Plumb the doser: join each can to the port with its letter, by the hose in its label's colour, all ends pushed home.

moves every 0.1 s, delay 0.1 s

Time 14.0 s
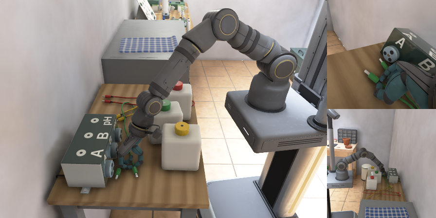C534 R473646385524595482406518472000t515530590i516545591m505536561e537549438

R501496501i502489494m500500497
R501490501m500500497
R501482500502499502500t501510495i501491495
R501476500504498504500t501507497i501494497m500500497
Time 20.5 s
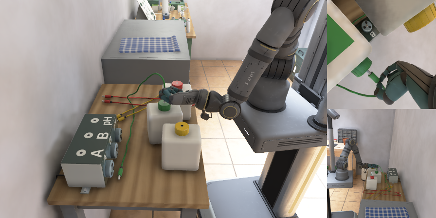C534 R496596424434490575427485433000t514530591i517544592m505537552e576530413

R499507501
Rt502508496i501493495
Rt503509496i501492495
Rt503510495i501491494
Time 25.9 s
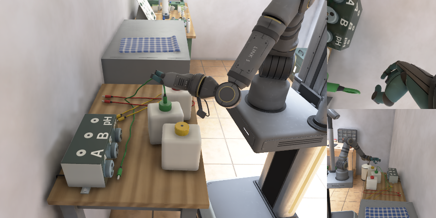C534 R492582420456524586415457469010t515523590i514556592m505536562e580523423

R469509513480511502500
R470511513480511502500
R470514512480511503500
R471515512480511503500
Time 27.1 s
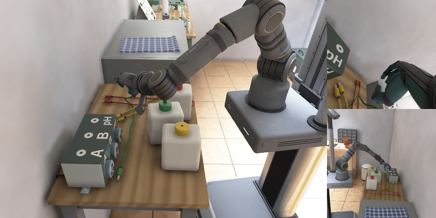C534 R464602431484579558423453543010t515523590i514556592m505536562e559536417

R482526513480511502500
R483526513480511502500
R485526514480511503500
R487527514480511503500
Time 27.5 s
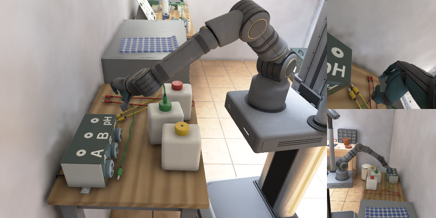C534 R458612435488591539432464564010t515523590i514556592m505536562e551541419

R490528516480512503500
R492529516479511502500
R496529519479511502500
R500527520480511502500
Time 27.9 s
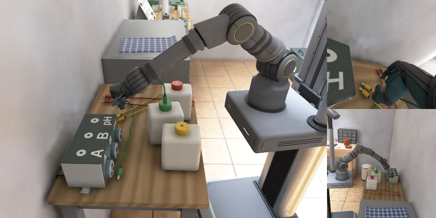C534 R454622440489598517444480580010t515523590i514556592m505536562e545544424

R506523522481511503500
R510519521482510503500
R513515519484509502500
R512511516487507501500
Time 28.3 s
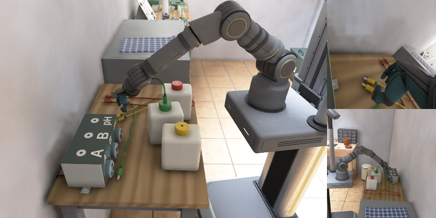C534 R456631446486599495455498589010t515523590i514556592m505536562e543543430

R509508512490506501500
R507506508493504501500
R504504504
hold
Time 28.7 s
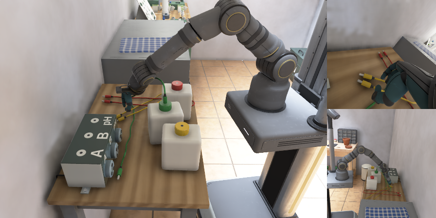C534 R459634450484597485462508592010t515523590i514556592m505536562e544541434

hold
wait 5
R498506499t500501500i500499500
R497513498499501499500
R496520498
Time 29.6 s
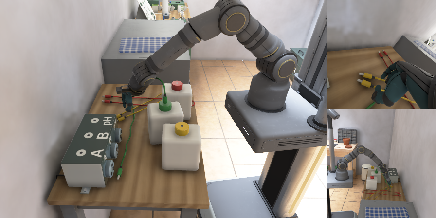C534 R459635450484597484462508592010t515523590i514555592m505536562e543541435

R497522498
R498521499500501500500
R499518499
R500515500
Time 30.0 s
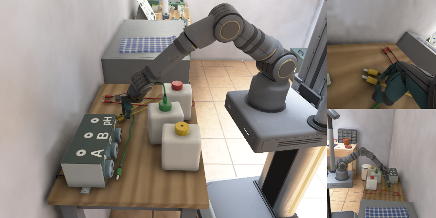C534 R458643449484597484463509592009t515524590i515555592m505536562e540546434

R500511501
R500506501
hold
hold
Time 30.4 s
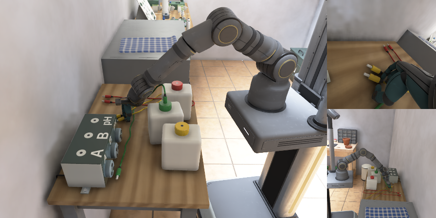C534 R458646449484597484463509593009t515524590i515555591m505536562e539549432

Rt500502500i500498500
Rt500504500i501496500
hold
Rt500503500i501496500
Rt500502500i500495500
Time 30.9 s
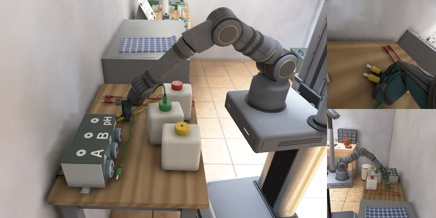C534 R458646449484597485463509593005t515527590i515553592m505536562e539549432

hold
Rt500497500i500499500
Rt500501499i501496498
Rt500501500i500499500
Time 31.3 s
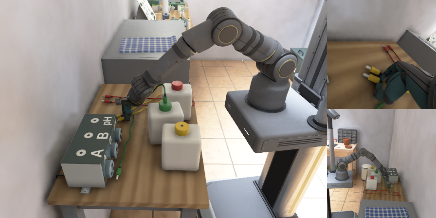C534 R458646449484597485463509593003t515528590i515551592m505536562e539549432

Rt500504500
Rt500504500i499500500
Rt500504500i500500499
Rt500503500
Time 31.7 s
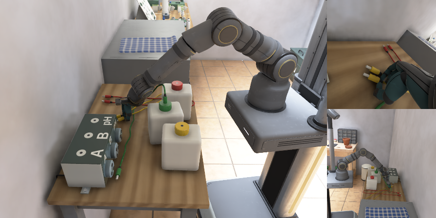C534 R458646449484597485463509593001t515530590i515551592m505536562e539549432

Rt500503500
Rt500503500i500500501
Rt500501500i500501501
Rt501502498i501496499
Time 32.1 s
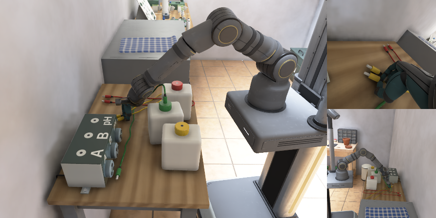C534 R458646449484597484463509593000t515533591i515552591m505536562e539549432

Rt501507495i502491496m500500498
R500502500t501510493i502488494m500500497
R500497499t501509495
R500491499500499500500m500500497
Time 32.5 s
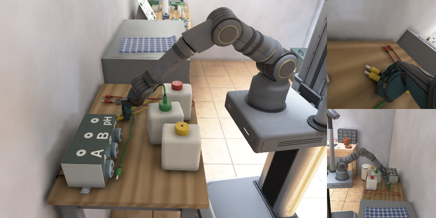C534 R458646449484597485463509593000t515535589i516550591m505536560e539549432

R500483500502498500500i502491496m500500497
R500477500505496501500
R500474500508493502500m500500497
R500474499510492502500
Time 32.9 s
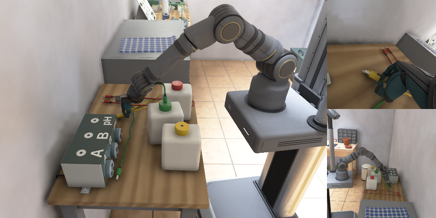C534 R458641449484598486461506592000t515535589i516549591m505536557e541546432

R500477500509492502500
R500481499508494501500t501509495i501490495m500501498
R500489500
R500495500
